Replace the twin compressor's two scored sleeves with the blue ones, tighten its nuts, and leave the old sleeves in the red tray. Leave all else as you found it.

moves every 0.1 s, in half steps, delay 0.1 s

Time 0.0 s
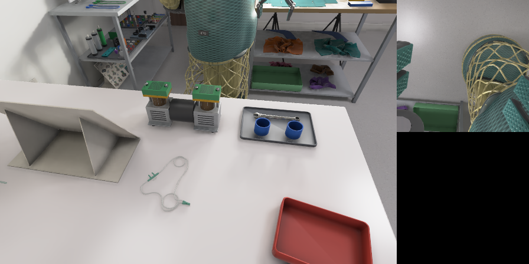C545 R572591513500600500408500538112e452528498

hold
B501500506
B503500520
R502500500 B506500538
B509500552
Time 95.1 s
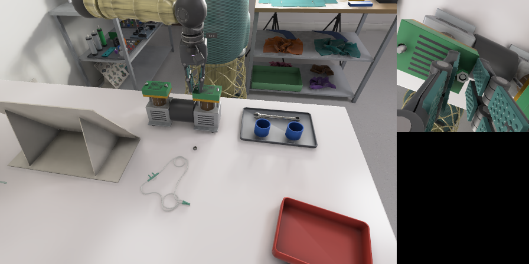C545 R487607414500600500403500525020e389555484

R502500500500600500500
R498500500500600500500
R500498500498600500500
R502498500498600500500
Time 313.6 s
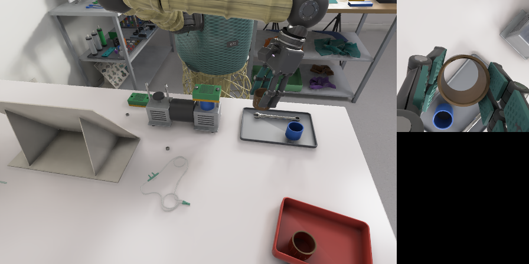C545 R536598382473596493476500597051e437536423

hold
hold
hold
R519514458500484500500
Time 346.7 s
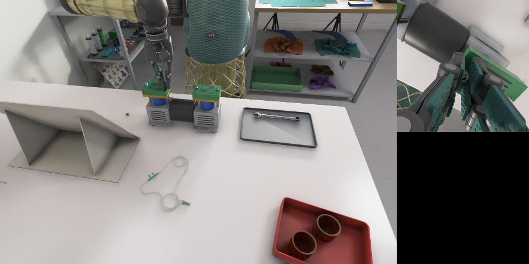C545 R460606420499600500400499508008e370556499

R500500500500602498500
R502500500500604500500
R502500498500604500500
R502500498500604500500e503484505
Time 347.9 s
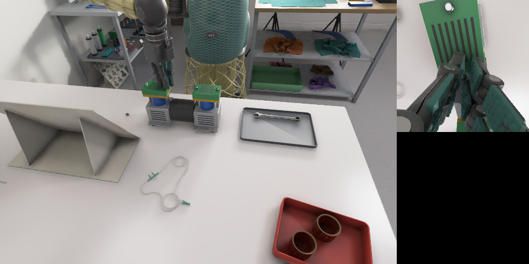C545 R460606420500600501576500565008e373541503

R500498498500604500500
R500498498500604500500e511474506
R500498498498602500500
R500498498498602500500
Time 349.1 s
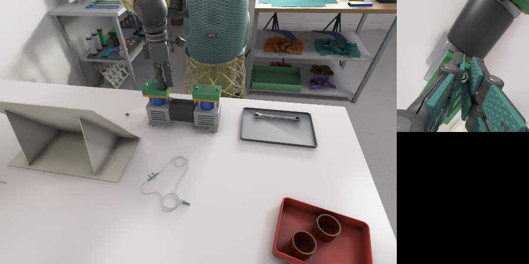C545 R460607420501600500491500400008e385519509

R500488498500596500500e530460513
R500488498500560502500e519476509
hold
hold
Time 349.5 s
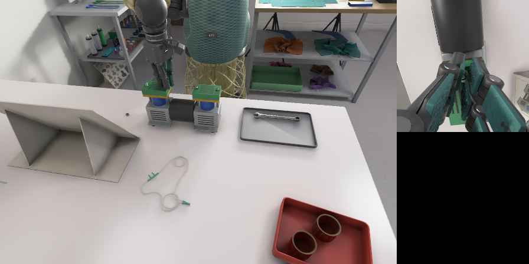C545 R460607420500600501440500420008e389514510

hold
R500488498498500500511
hold
hold
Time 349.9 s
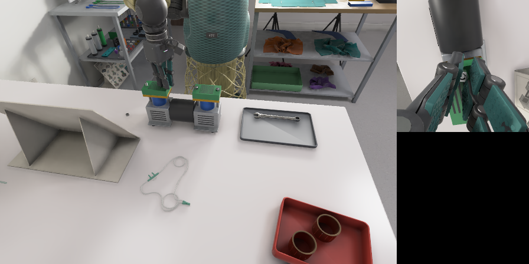C545 R460605419500600500439500421020e389513511

hold
R500502500500474500500
R502500502500432500500
R500500502500404502500
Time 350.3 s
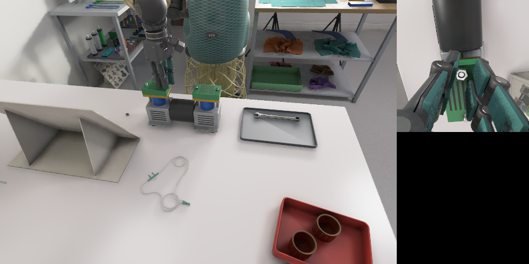C545 R460605419500600500460500408019e387516510

R500502500500396502500
R502502500500394500500
R502500500500394500500
R500500500500394502500
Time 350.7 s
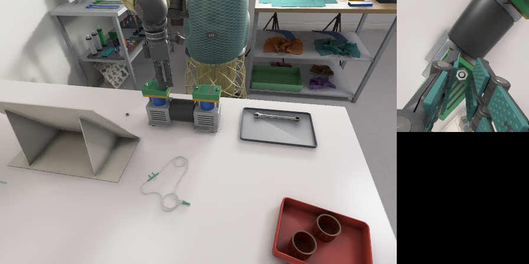C545 R460605420500600500538500407019e381524508

R500502500500394502500e478542486
R502502500500394500500
R500502500500396500500
R500500500500396500500
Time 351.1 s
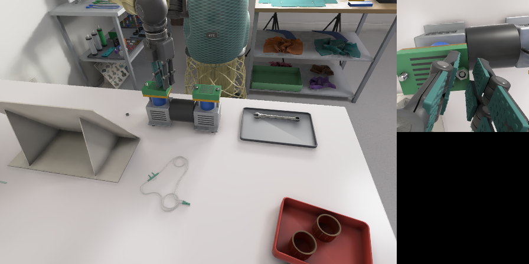C545 R460606419500600500593500463019e377533505

R502500500500394500500
R500500500500394502500
R500500500500394502500e487536490
R502500500500394500500
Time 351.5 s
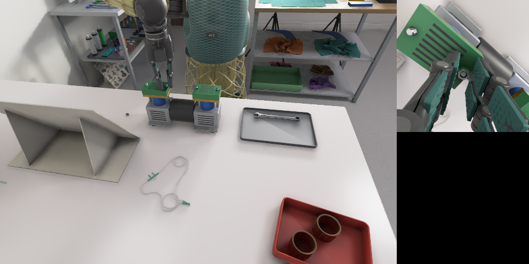C545 R460605419500600500591500542019e374540503

R500502500502394500500
R500502500500394500500
R502502500500396500500
R502500500500396502500
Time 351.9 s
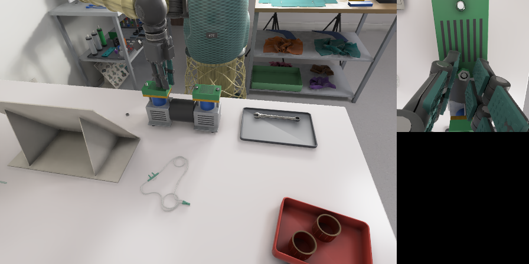C545 R460606419500600500533500594019e372546502

R500500500500398502500
R500500502500398500500e493528493
R500502502500400500500
R500502500500400500500
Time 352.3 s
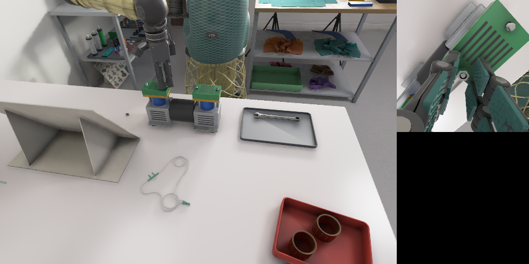C545 R460606419500600500458500591019e370551500

R502500500500400502500
R502500500500400502500e497524491
R502500500500400500500
R500502500500410500500
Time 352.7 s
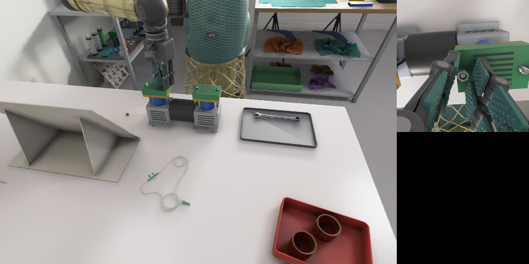C545 R460606419500600500407500536019e370556499

R502500500500446500500
hold
hold
R500500500500500500480
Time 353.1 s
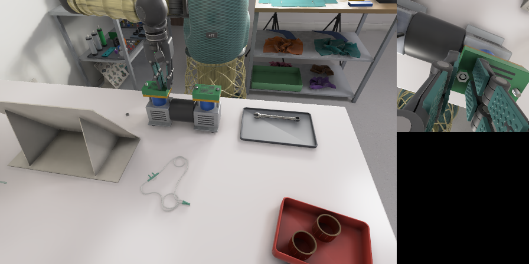C545 R460606419500600500401500513019e370557499

hold
hold
hold
hold
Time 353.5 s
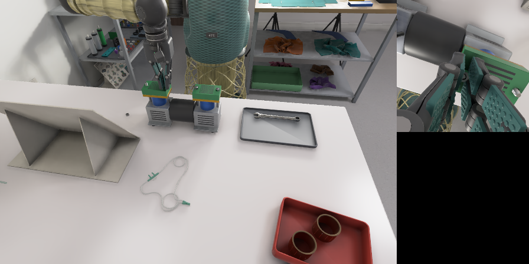C545 R460606420500600500401500513008e369557499

R500498498500528500500
R500498498500570500500
R500498498500598500500e504484503
R500498498500606500500
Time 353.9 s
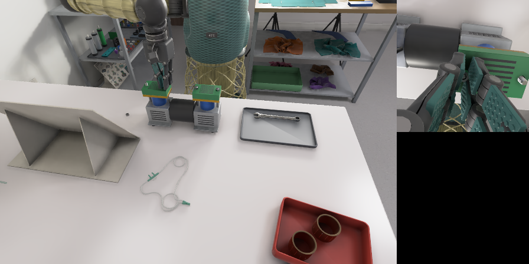C545 R460606420500600500416500554008e370555499

R500498498500606500500
R500498498500606500500
R500498498500606500500
R500498498500606500500e505480505
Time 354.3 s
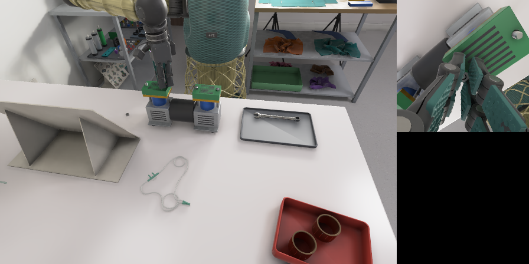C545 R460606420500600500480500598008e371549500

R500498498500606500500
R500498498500606500500
R500498498500606500500
R500498498498606500500
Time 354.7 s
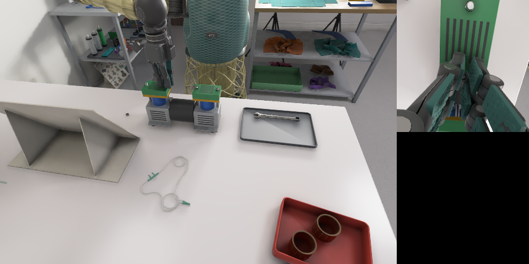C545 R460606420500600501556499583008e372544502

R500498498498604500500e507476507
R500498498500606500500
R500498498500606500500
R500498498500606500500
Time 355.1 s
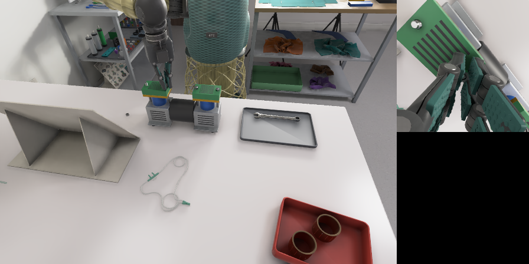C545 R460606420501600501598499518008e374538504

R500498498500606500500
R500498498500606502500e515468508
R500498498500606502500
R500498498500606500500
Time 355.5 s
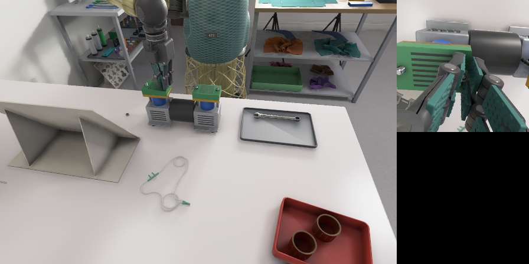C545 R460607420500600501582500442008e377531505

R500498498498606500500
R500496498500606500500
R500496498500606500500e523464510
R500496498500606500500
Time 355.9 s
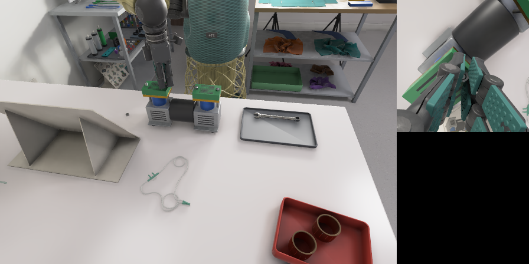C545 R460607420500600501516500401008e382523508

R500496498498606500500
R500496498500606502500
R500496498500578502500
R500496498500536500500
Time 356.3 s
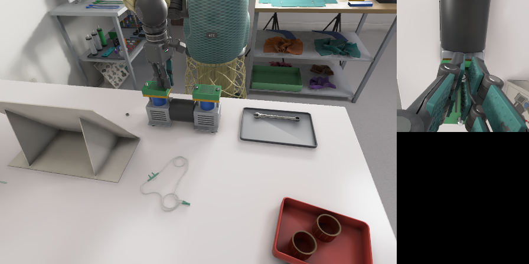C545 R460607420500600500447500415008e388515510

hold
hold
R500496498498500502512
hold
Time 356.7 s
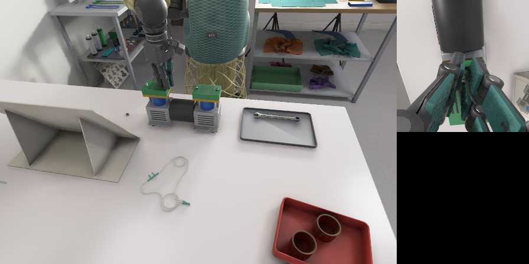C545 R460607420500600500443500418010e389514510

hold
hold
R500500500500490500500e490512496
R502500500500450500500
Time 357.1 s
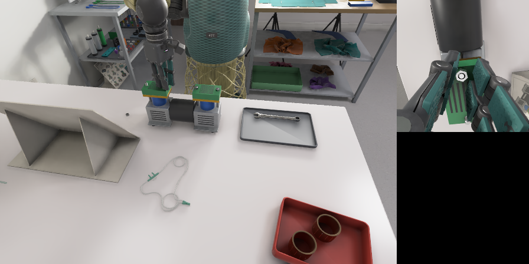C545 R460606419500600500446500416020e388515510

R500500500500412500500
R500500500500396500500
R500500500500394500500
R502502500500394500500
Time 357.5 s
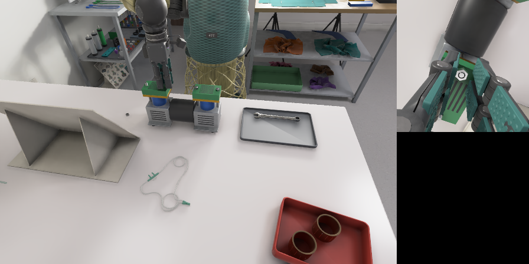C545 R460606419500600500516500401020e382523508

R502500500500396500500
R500500500500396502500e478540488
R500500502500394502500
R500502500500394500500
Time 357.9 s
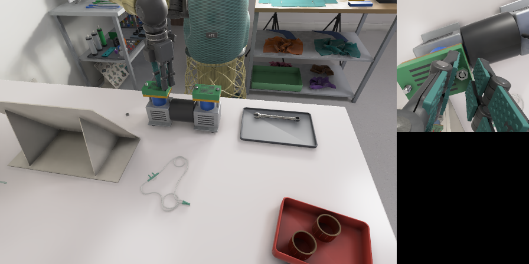C545 R460606419500600500582500443020e377532505

R502500500500394500500
R502500500500394500500
R502500500500396500500
R500500502500396502500e487536490
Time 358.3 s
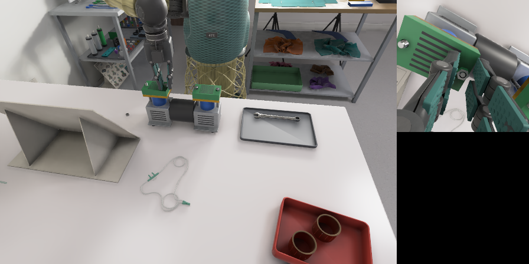C545 R460606419500600500598500520020e374538504

R500500500500394502500
R500502500500394500500
R502500500500396500500
R502500500500398500500
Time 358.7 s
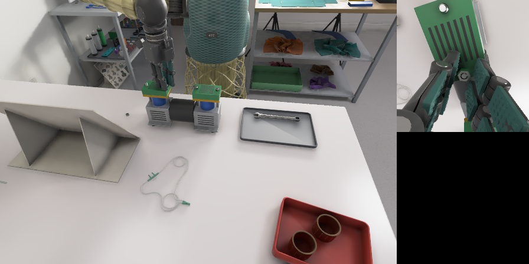C545 R460606419500600500554500584020e372545502

R502500500500398500500
R500500500500398502500
R500498500500400502500e495526491
R502500500500400500500
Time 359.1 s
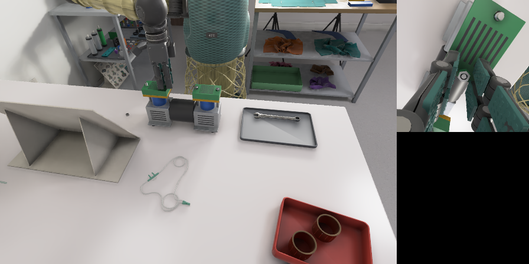C545 R460606419500600500480500598020e371550500

R500502500500400500500
R500500502500400502500
R502498500500400502500
R502500500500400500500e499524492
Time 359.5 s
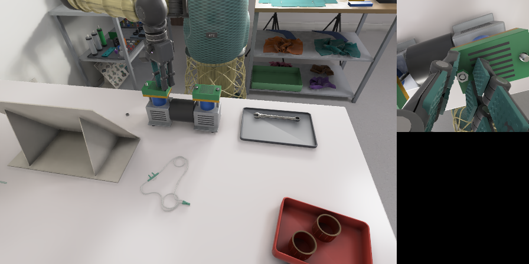C545 R460606419500600500418500557020e370554499

R500502500502400500500
R500500500500426500500
R502498500500468500500
R502498500500492502500
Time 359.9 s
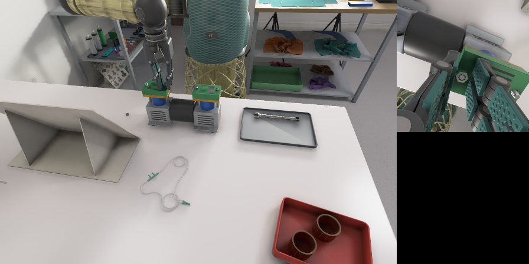C545 R460606419500600500400500508020e369558498

R502500500
hold
R500500500500500500480
hold
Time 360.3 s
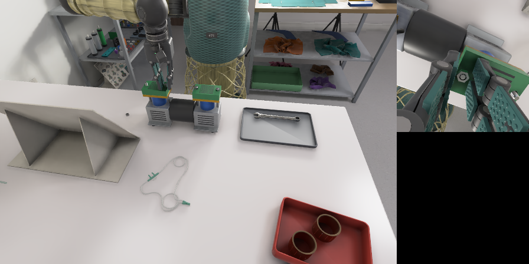C545 R460606419500600500400500507019e370557498

hold
hold
R500498498500502500500
R500498498500528500500
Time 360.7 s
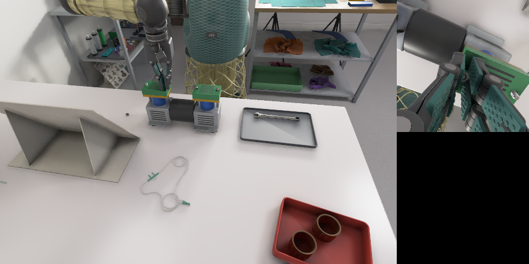C545 R460606420500600500400500507008e370557498

R500498500498568500500
R500498500498592500500e501486504
R500498498500600500500
R500498498500600500500
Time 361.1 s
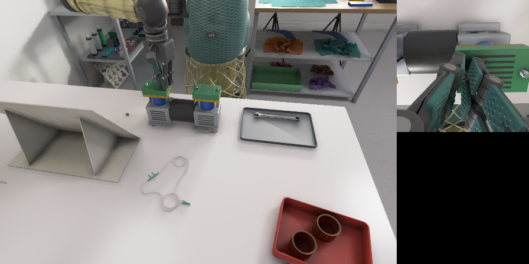C545 R460606420500600500423500564008e370554499

R500498498500602500500
R500498498500602500500
R500498498498600500500e503482505
R500498498498600500500
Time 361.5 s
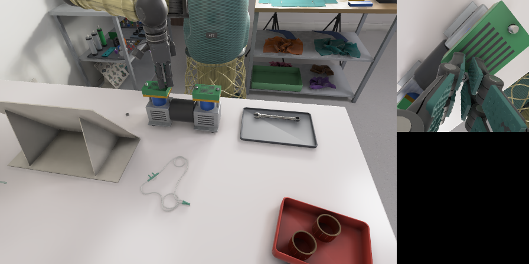C545 R460607420500600500489500599008e371550500

R500498498500600500500
R500498498500600500500
R500498498498604500500
R500498498498606500500e507476507
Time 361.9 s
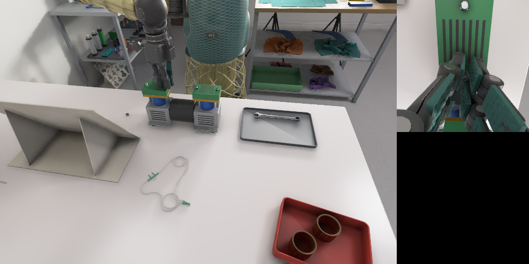C545 R460607420500600500562500579008e372544502

R500498498500606500500
R500498498500604500500
R500498498498606500500
R500498498498606500500
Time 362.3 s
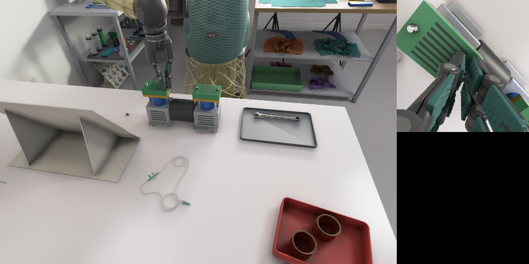C545 R460607420501600500600499510008e374538504

R500498498500606500500e513470508
R500498498500606500500
R500498498500606500500
R500498498500604500500
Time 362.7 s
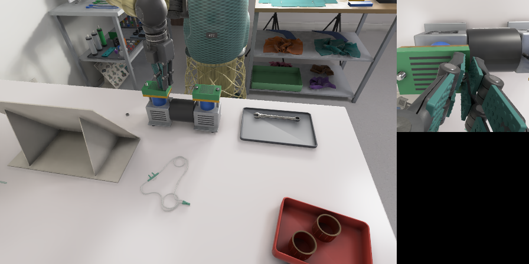C545 R460607420501600500576500435008e377531506

R500498498500604500500e519466509
R500498498500606500500
R500498498500606500500
R500498498500606502500
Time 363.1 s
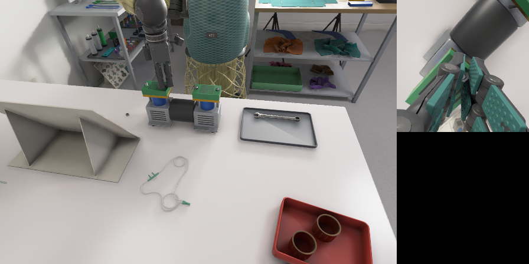C545 R460607420501600500506500400008e382523508

R500496498500606502500e529460511
R500496498500596500500
R500496498500558500500
hold
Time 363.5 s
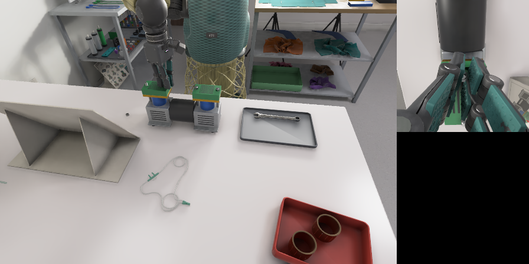C545 R460607420500600500445500417008e387516510

hold
R500496498498500500512
hold
hold
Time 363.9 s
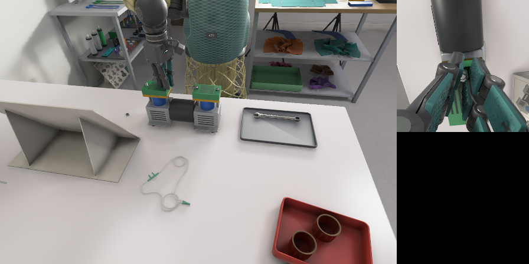C545 R460606419500600500443500418020e387516510

hold
hold
R502500500500472500500
R502500500500428502500
R500502500500402502500
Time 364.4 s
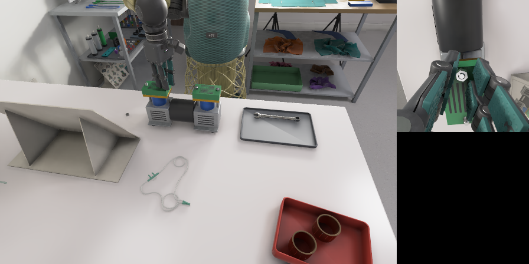C545 R461606419500600500458500409020e385518509

R500500500500396500500
R500500502502394500500
R500500500500394500500e474544488
R500502500500394500500
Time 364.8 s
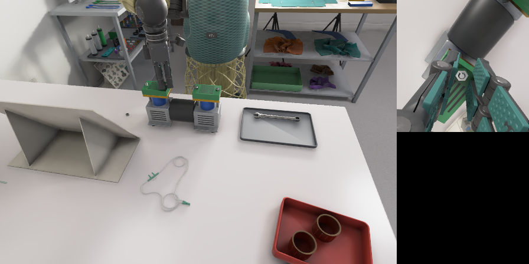C545 R460606420500600500535500406020e379527507

R500502500500394502500
R502500500500394502500
R502500500500396500500
R500500500500396500500e483536491
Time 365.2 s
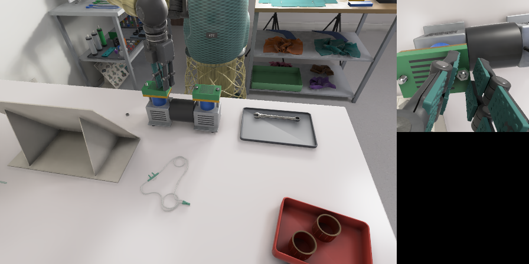C545 R460606419500600500592500461020e376534505

R500500500500394500500
R502500500500394500500
R502500500500394500500
R500500502500396500500
